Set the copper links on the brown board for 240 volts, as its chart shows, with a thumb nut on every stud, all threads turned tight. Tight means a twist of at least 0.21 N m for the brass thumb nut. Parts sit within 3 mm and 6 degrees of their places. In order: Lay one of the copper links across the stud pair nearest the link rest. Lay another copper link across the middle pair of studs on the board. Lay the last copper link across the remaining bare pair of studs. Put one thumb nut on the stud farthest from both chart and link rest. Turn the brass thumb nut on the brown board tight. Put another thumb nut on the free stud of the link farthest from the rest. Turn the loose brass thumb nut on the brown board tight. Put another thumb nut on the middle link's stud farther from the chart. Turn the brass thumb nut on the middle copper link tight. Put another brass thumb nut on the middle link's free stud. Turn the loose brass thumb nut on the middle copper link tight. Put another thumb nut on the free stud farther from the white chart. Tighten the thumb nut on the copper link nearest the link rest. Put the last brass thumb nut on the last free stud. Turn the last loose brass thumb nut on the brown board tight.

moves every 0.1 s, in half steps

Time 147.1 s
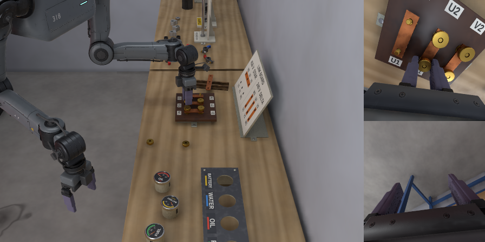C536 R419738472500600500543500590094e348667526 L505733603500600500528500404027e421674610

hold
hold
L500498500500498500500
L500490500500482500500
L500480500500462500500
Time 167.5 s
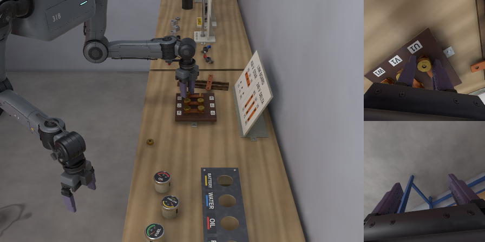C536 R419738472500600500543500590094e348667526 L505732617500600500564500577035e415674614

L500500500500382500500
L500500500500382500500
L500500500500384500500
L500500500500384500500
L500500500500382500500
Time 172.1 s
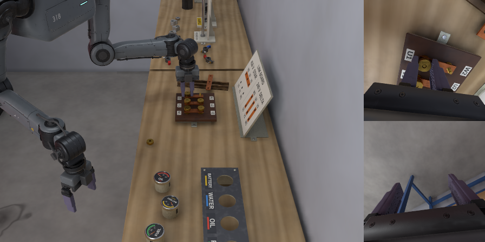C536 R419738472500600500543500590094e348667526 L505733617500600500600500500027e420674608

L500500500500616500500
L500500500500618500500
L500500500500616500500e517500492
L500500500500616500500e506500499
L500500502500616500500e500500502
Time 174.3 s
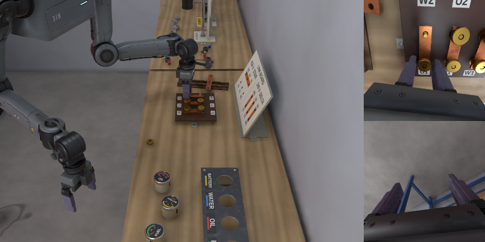C536 R418738472500600500543500590094e348667526 L505733617500600500483500402035e424674606

Le480500512
Le480500512
L500496500500496500500
L498486500500480500500
L500474498500464500500e488498490
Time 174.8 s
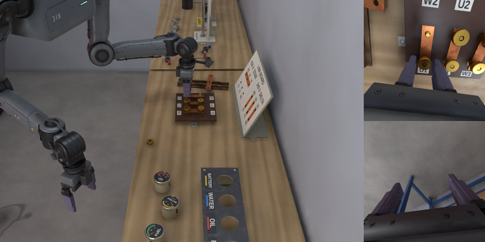C536 R419738472500600500543500590094e348667526 L505730617500600500493500400035e420674607

L496466491500452500500
L487464476500442500500e469496500
L473476446500440500500
L457490421502440500505
L450498406500438500500
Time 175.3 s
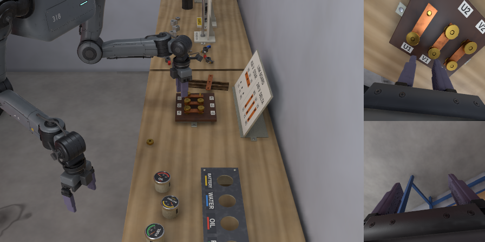C536 R419738472500600500543500590094e348667526 L498724604500600500546500411035e410673610

L447500399500438500500
L448500394500440500500
L446500395498440500500
L446502395498440500500
L446504395498440500500
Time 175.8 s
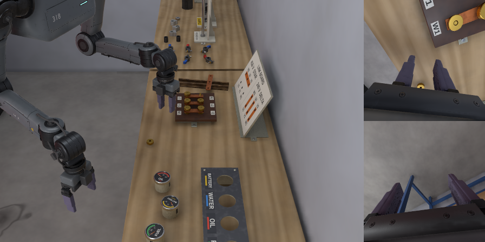C536 R418738472500600500543500590094e348667526 L484724578500600500584500446040e407672625

L448508396500440500500
L449512400500438500500
L455518409498438500500
L464526424498440500500
L474532444500440500500
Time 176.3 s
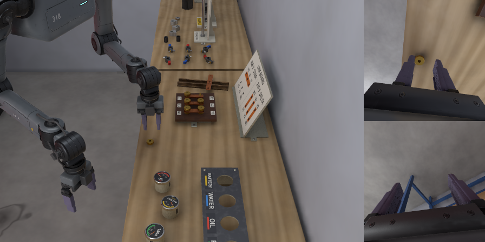C536 R418738472500600500543500590094e347667526 L470729551500600500600500507040e421674628

L484532462500442500500
L492528481498452500500
L496522493498464500500
L498516500500480500500
L502508500500492500500
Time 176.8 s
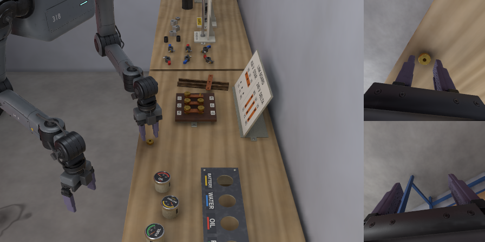C536 R418738472500600500543500590094e348667526 L468735547500600500592500539040e424674626

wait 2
L500500500500500500500
hold
L500502500
L500508500
L500516500
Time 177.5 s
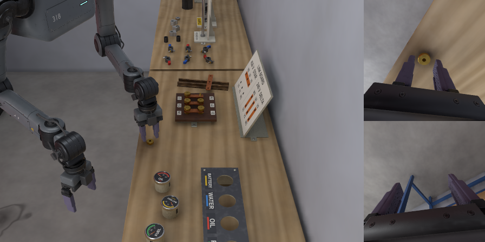C536 R419738472500600500543500590094e348667526 L468736547500600500591500541040e424674626

L500520500
L498522500
L498520500
L500514498
L500510500
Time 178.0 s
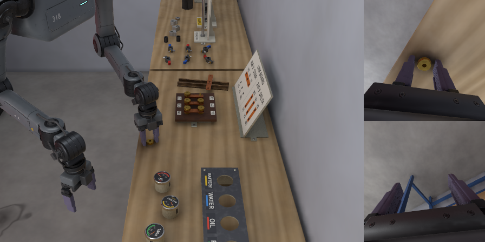C536 R419738472500600500543500590094e348667526 L468742547500600500591500541040e423674625

L500504500500500500460
L500502500
hold
hold
hold
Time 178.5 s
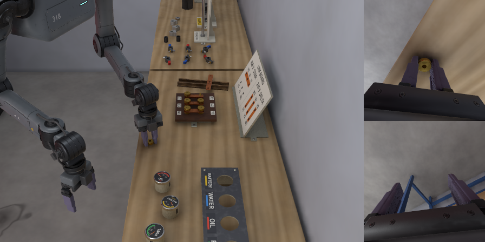C536 R419738472500600500543500590094e348667526 L468742547500600500591500541027e423674624

hold
L500496500500492500500
L500488500500464500500
L503476504500434500500
L508460511500408500500
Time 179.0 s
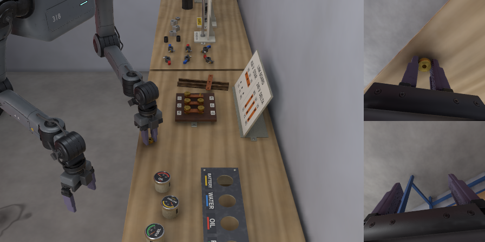C536 R418738472500600500543500590094e348667526 L468740547500600500577500563027e424674625

L517452523500392500500
L529452541500388500500
L543456559500388500500e535496532
L554464573502386500500e533494532
L560474582502386500500e525492532
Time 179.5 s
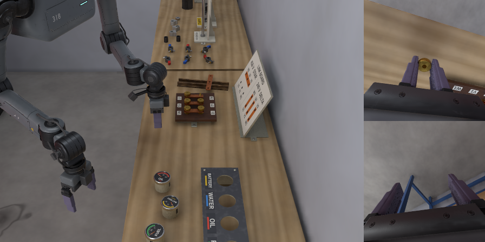C536 R419738472500600500543500590094e348667526 L478728560500600500483500598027e430673632

L563484587500388500500e518494527
L563490589500388500500e517496521
L565496589502386502500
L565498587502386502500e507498507
L565500587500388500500e495502497
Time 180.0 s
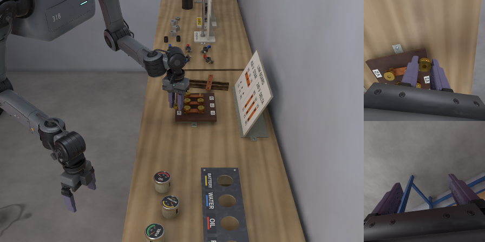C536 R419738472500600500543500590094e348667526 L495725584499600500405500531027e433672636

L563502587502388500500e494504489
L563502589502388500500e503502485
L562500585502386498500e513502485
L556502576502386500500e519502484
L548504566502388500500e521502483
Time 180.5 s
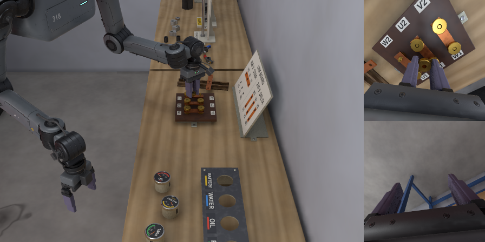C536 R419738472500600500543500590094e348667526 L512725607500600500429499430027e435673632

L539504553502388500500e521500485
L529504541500392500500e520500490
L517508525500410500500e512502489
L509510513502434500500e508502490
L503508505502462500500e507500493
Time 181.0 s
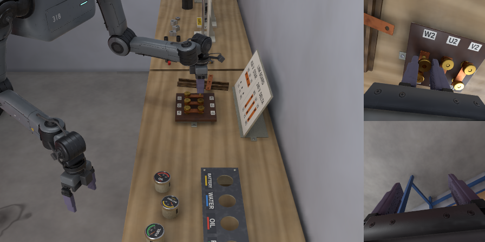C536 R419738472500600500543500590094e348667526 L519727617500600500510500400027e439674628

L500506502500482500500e503500495
hold
hold
hold
hold
L502500500
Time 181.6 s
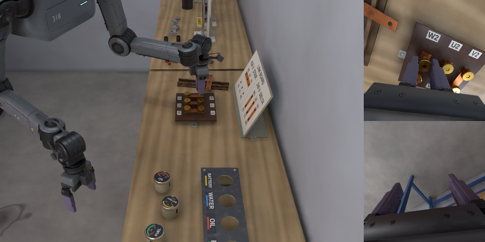C536 R419738472500600500543500590094e348667526 L519728617500600500518500402027e440674628

L502504500
L502506500
L500508498
L500510498
L500512500
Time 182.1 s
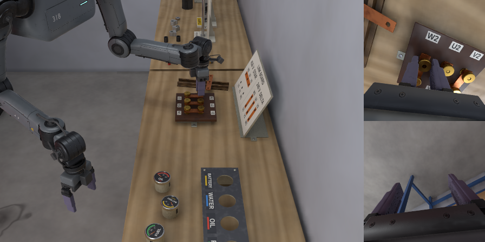C536 R419738472500600500543500590094e348667526 L519730617500600500518500402027e440674625

L500510500
L498510500
L500510500
L500510500
L500500500
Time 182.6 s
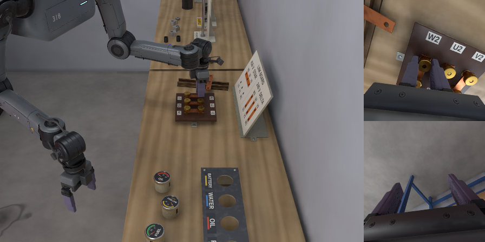C536 R419738472500600500543500590094e348667526 L519732617500600500517500402027e439674622

hold
hold
hold
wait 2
L500500500500546500500
L500502500500594500500
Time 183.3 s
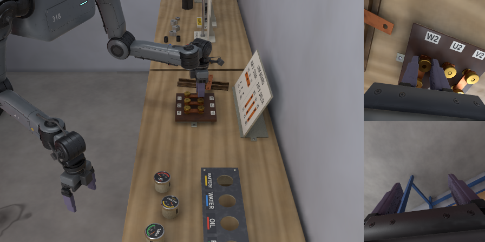C536 R419738472500600500543500590094e348667526 L519732617500600500504500400027e438674622

L500502500500614500500
L500502500500616500500
L500502500500616498500
L500502500500618498500
L500502500500618500500
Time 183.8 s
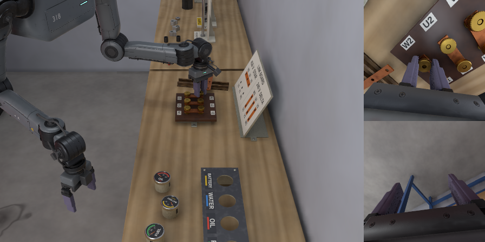C536 R418738472500600500543500590094e348667526 L519732617500600500413500451026e432675619

L500502500500618500500
L500502500500618500500
L500502500500618500500
L500502502500616500500
L500502502500616500500
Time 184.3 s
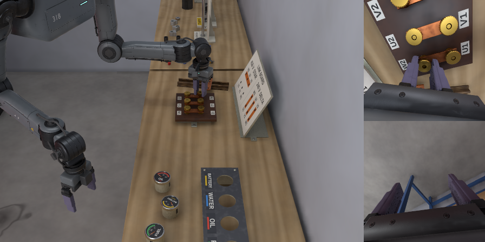C536 R419738472500600500543500590094e348667526 L519732617500600500418500557026e429675616

L500502502500618500500
L500502502500618500500
L500502502500616500500
L500502502500618500500
L500502502500618500500
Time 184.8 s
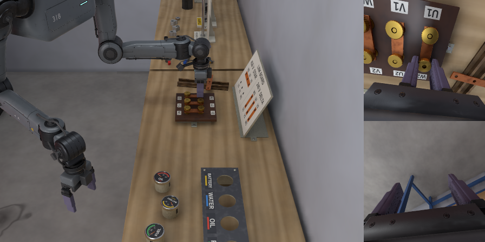C536 R419738472500600500543500590094e348667526 L519732617500600500516500599026e429675614

L500502502500618500500
L500502502500618500500
L500502502500618500500
L500502500500616500500
L500502500500616500500e531498492
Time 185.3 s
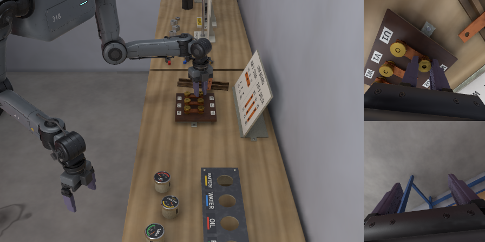C536 R419738472500600500543500590094e348667526 L519732617500600500596500529026e433675611

L500502500500618500500
L500502500500618500500
L500502500500616500500e516498499
L500502500500618500500e505500503
L500502500500618500500e501500504
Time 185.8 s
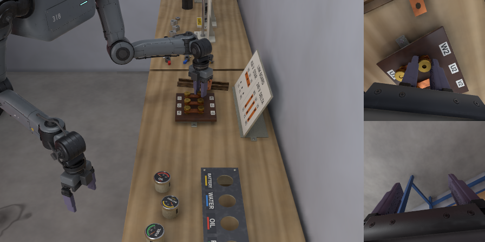C536 R419738472500600500543500590094e348667526 L519732617500600500568500427026e439674610

L500502500500616500500e500500502
L500502500500608500500e496502503
L500502500500592500510
L500502500500554500509
L500502500500518500500
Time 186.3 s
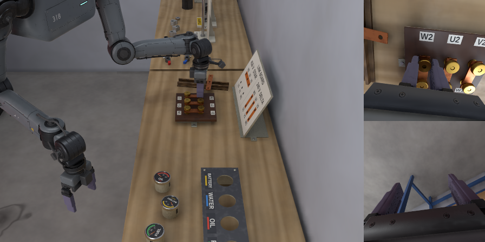C536 R419738472500600500543500590094e348667526 L519732617500600500487500401026e440674609

hold
hold
hold
L500498502500492500500
L500498500500454500500
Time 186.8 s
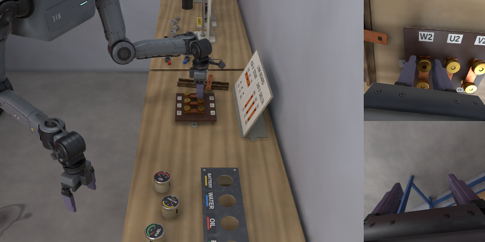C536 R419738472500600500543500590094e348667526 L519732617500600500488500401035e440674609

L500500500500410500500
L498500500500390500500
L500500500500384500500
L500500500500382500500
L500500500502382500500
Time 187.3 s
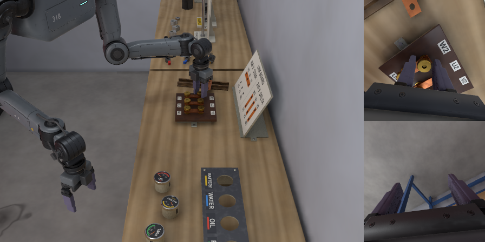C536 R419738472500600500543500590094e348667526 L519732617500600500577500436035e434675611

L500500500502384500500
L500500500500384500500
L500500500500382500500
L500500500500382500500
L500500500500382500500
